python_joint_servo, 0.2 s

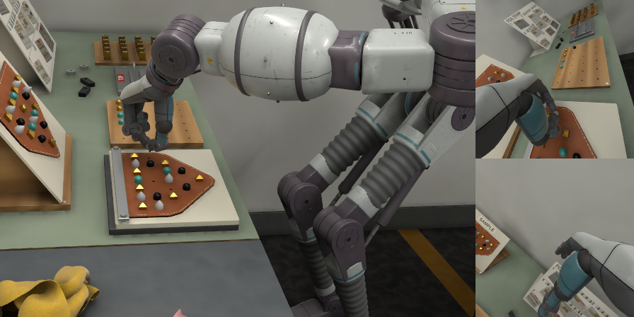R joints 109 36 -40 104 54 -111 43, 773 -186 1200, 0 0 -100, 100 0 0, 119, tips 21 -14 152, 30 130 154, 6 130 155. L joints 102 63 -81 108 95 -53 -29, 678 235 824, -2 4 -100, -39 92 5, 0, tips 24 -43 134, 28 -70 136, 9 -56 79. Torso joints 376. Camera 1036 1355 1357, -40 -81 -42, -91 41 8
right.servo_j([1.897, 0.630, -0.689, 1.817, 0.943, -1.933, 0.756])
right.gripper.move(0.119)
right.move_thumb(0.021, -0.014, 0.152)
right.move_index(0.030, 0.130, 0.154)
right.move_middle(0.006, 0.130, 0.155)
left.servo_j([1.780, 1.103, -1.416, 1.882, 1.655, -0.931, -0.499])
left.gripper.move(0.000)
left.move_thumb(0.024, -0.043, 0.134)
left.move_index(0.028, -0.070, 0.136)
left.move_middle(0.009, -0.056, 0.079)
torso.move(0.376)

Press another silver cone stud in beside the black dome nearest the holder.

left.servo_j([1.782, 1.103, -1.417, 1.886, 1.644, -0.931, -0.491])
left.move_thumb(0.025, -0.051, 0.130)
left.move_index(0.029, -0.062, 0.132)
left.move_middle(0.009, -0.056, 0.080)
